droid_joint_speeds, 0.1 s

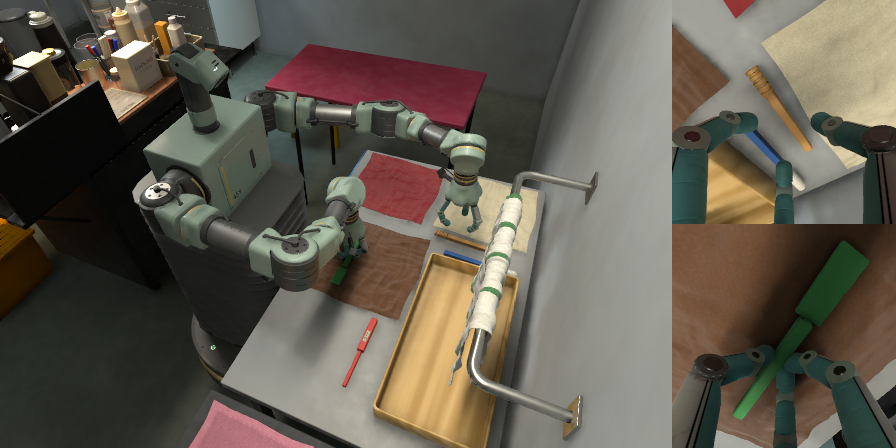R joints 94 10 -101 109 -119 95 69, 398 22 796, 0 0 -100, -100 -2 0, 8, tips 0 -19 146, 5 6 145, -7 6 144. L joints 87 21 -74 55 -143 118 78, 666 201 865, 9 0 -100, 8 100 0, 57, tips 0 37 146, 31 -18 146, -32 -18 146. Torso joints 244. Base. Camera 732 -695 1769, -31 61 -73, 91 42 -4

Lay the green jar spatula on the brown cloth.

[0.00, 0.00, 0.00, 0.00, 0.00, 0.00, 0.00, 0.87, 0.000, -0.080, 0.020, 0.110, 0.061, 0.030, -0.090, 0.051, 0.030, 0.00, 0.00, 0.00, 0.00, 0.00, 0.00, 0.00, 0.60, 0.000, 0.000, 0.000, 0.000, 0.000, 0.000, 0.000, 0.000, 0.000, 0.000, 0.000, 0.000, 0.00]
